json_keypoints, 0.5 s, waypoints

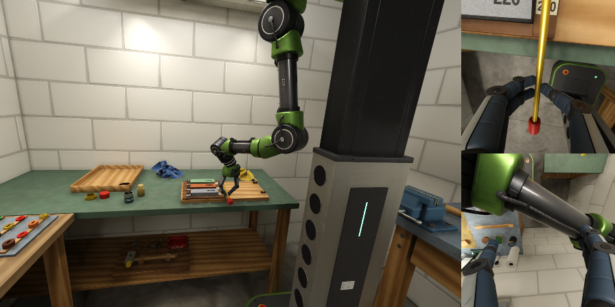R 218 -339 1589, 8 -6 -100, 99 13 7, 126, tips 0 -75 146, 12 74 147, -12 74 147. L 279 336 853, 1 12 -99, 4 -99 -12, 4, tips 0 11 144, 12 -11 146, -12 -10 146. Base. Camera -662 494 1282, 96 -17 -23, -16 -99 6
{"right": {"points": [208.8, -331.3, 1708.2, 145.9, -348.3, 1583.8, 290.4, -329.4, 1593.9], "thumb": [0.0, -74.8, 145.6], "index": [11.5, 73.6, 146.7], "middle": [-11.5, 73.6, 146.7]}, "left": {"points": [278.0, 321.9, 971.9, 279.4, 324.4, 851.3, 278.3, 348.4, 854.2], "thumb": [0.0, 10.8, 144.5], "index": [11.5, -10.6, 146.2], "middle": [-11.5, -10.4, 146.3]}, "base": [0.0, 0.0, 0.000]}

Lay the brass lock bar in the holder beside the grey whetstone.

{"right": {"points": [209.0, -331.2, 1708.2, 146.0, -348.3, 1583.8, 290.5, -329.4, 1593.8]}, "left": {"points": [159.2, 447.9, 911.1, 158.2, 496.9, 801.1, 157.4, 514.4, 810.7], "thumb": [0.0, -2.2, 138.5], "index": [11.5, 1.4, 140.2], "middle": [-11.5, 2.6, 140.3]}}
